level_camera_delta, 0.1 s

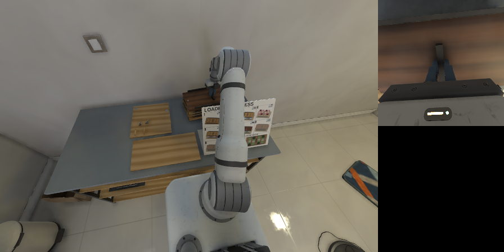R 167 625 753, 0 100 0, 96 0 27, 14. Base. Head -10 53. Camera 755, 0 80 60, 100 0 0

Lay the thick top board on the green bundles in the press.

R500503500500500500512 B500500500
